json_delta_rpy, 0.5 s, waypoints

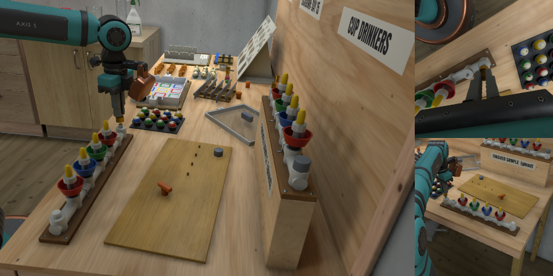R 439 212 99, 0 0 -100, 28 96 0, 9. Camera 729 -625 496, -3 88 -48, 100 6 6

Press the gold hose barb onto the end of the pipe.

{"arm": {"position": {"x": 1.6, "y": 0.6, "z": -11.1}, "rotation": {"roll": 0.1, "pitch": 0.0, "yaw": 0.0}, "grip": 0.00}}
